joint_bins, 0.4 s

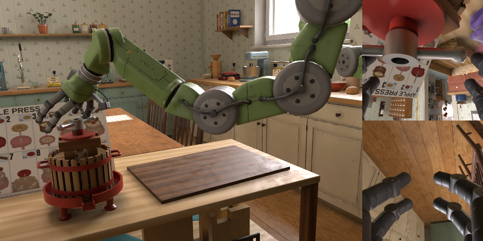R joints 30 -4 92 34 42 -122 -48, 548 -466 281, 36 -21 -91, 50 86 0, 26, tips 19 -21 146, 18 21 146, -18 21 147, -18 -21 146. L joints 31 14 48 64 33 -100 -61, 640 517 259, 60 32 -74, -47 88 0, 111, tips 19 65 147, 18 -63 147, -18 -64 147, -18 64 147. Torso joints 684. Base. Camera -209 774 413, 77 -60 -21, -62 -78 -4

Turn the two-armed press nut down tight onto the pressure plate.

128 128 128 128 128 128 128 53 128 128 128 128 128 128 128 128 128 128 128 128 143 89 149 159 147 109 126 233 128 128 128 128 127 128 128 128 128 128 128 128 128 128 128 128
